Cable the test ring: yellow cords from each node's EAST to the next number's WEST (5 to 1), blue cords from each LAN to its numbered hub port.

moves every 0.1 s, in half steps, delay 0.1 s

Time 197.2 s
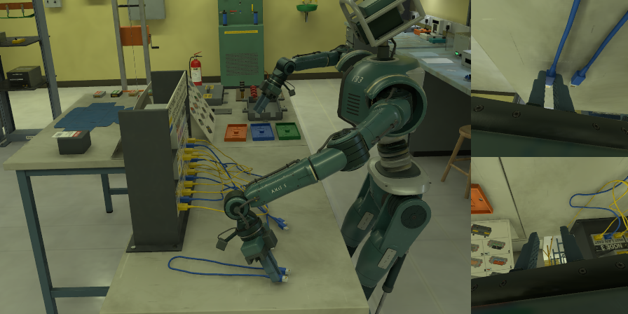C522 R516646738444581484527500404035e613601782 L522687510545588487527500596013e566610528

L493428517500516498500e511462491
L485438533500530498500e504470496
L478450544500544500500e498474500
L471464556500554500500
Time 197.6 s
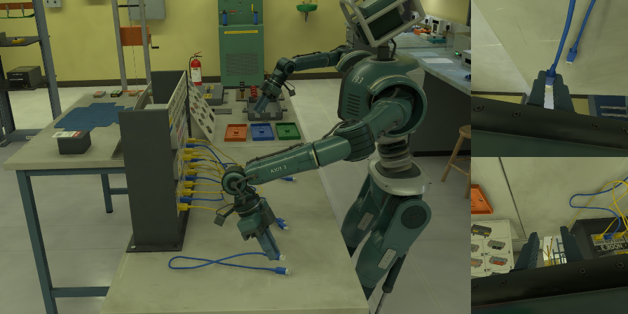C522 R516646738444581484527500404035e613601782 L520673513543588482539500592013e568603525

L467474562500560500500
L465478565500564500500
L464478567500564500500
L464478567500564500500
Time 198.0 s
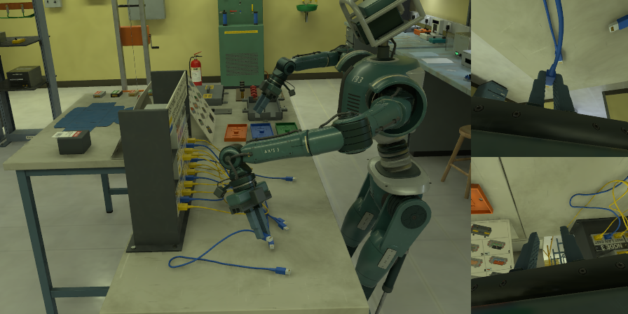C522 R516646738444581484527500404035e613601782 L513667526532588465574500567013e567599527

L464478567502562500500e483484515
L464478569502562500500e485480515
L466478569500564500500e485482515
L464480571500564500500e485488515
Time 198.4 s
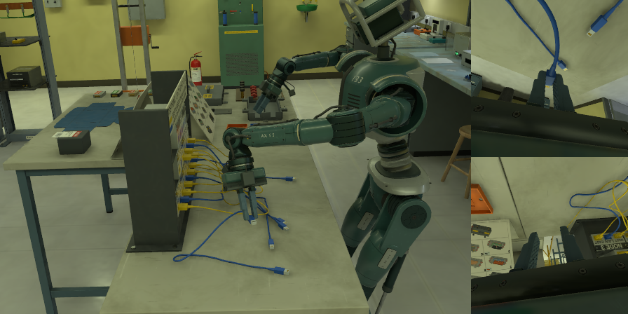C522 R516646738444581484527500404035e613601782 L506662540513589455596499527013e563596530

L464478571500564500500e485484517
L464478573502564500500
L464476573502562502500
L466478573500562502500
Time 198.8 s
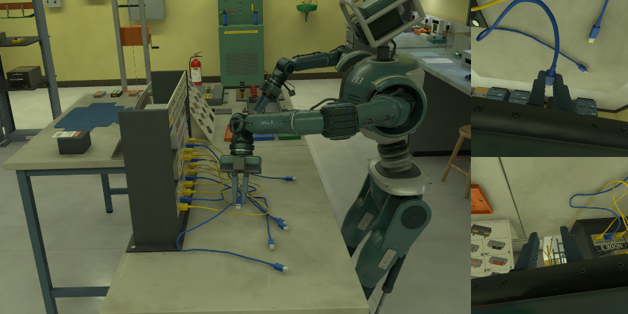C522 R516646738444581484527500404035e613601782 L498657555491589455598499479013e560593533

L466478573500564500500
L466478575500564500500e487484517
L466478575500564500500
L468478578500564500500
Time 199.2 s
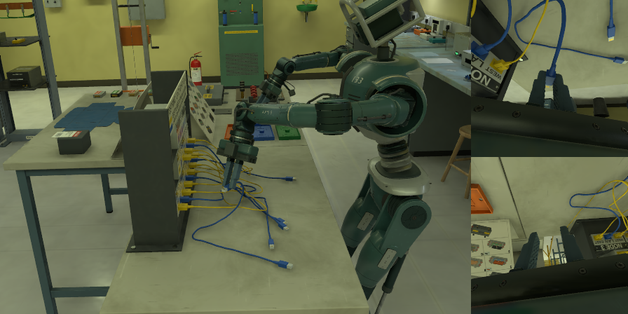C522 R516646738444581484527500404035e613601782 L490653571472589464578500438013e557591537

L468478576500562500500
L468478578500562500500
L468480576500562500500e486492519
L466482571502558500500e484492523
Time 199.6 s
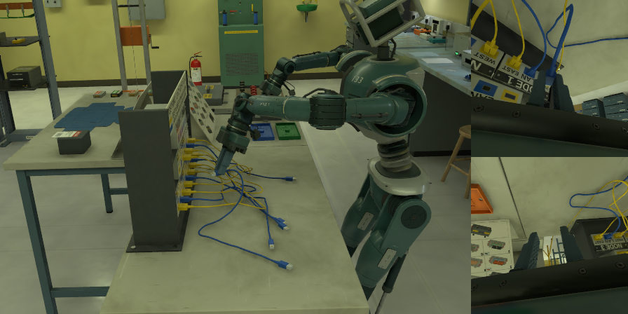C522 R516646738444581484527500404035e613601782 L483648587459589480542499409013e553589541

L463484561502550500500
L456492545500538500500
L450500528500524502500
L447508514500512502500
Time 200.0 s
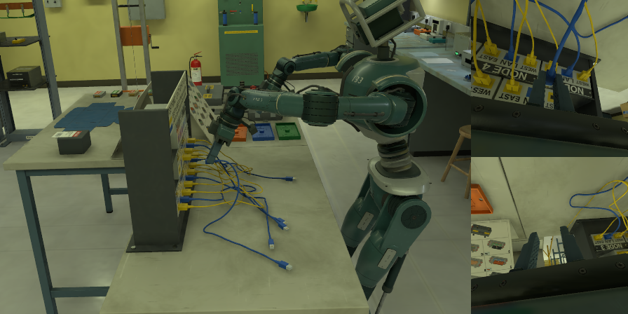C522 R516646738444581484527500404035e613601782 L476645599455589496509500400013e549589546

L452510504
L464508499500500500500
L478504498
L490502499
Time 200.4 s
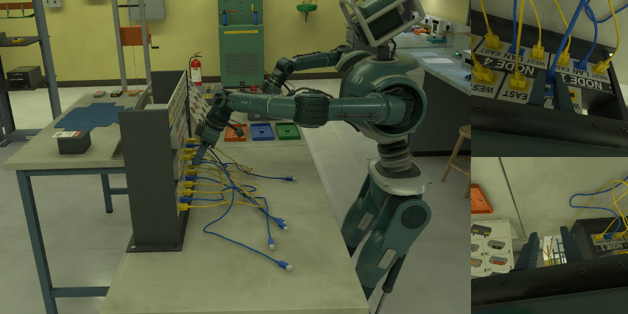C522 R516646738444581484527500404035e613601782 L465647602455589500501500400013e545591551

hold
hold
hold
L496500500498502500500
L490500501
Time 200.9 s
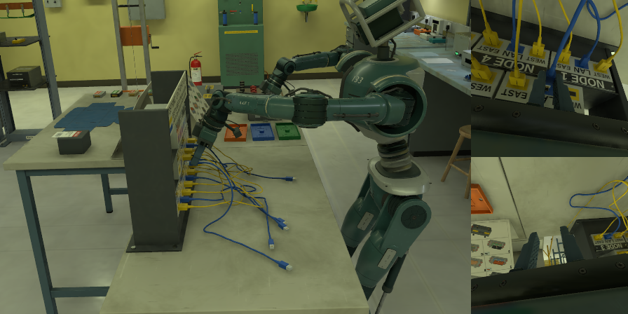C522 R516646738444581484527500404035e613601782 L464647602455589500501500400013e545592552

L490502501
L490500501
L488500501
L488500501
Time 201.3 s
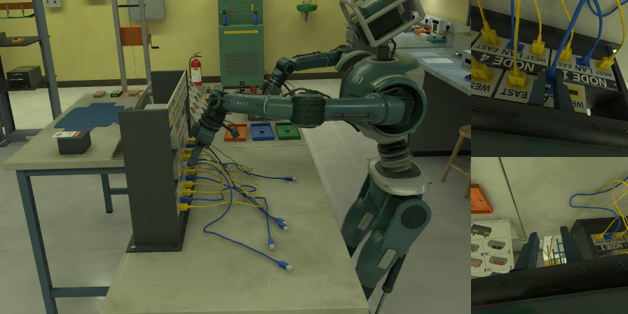C522 R516646738444581484527500404035e613601782 L461647602455589499500499400013e544592554

L484502501
L480502498
L478504498
L480504498
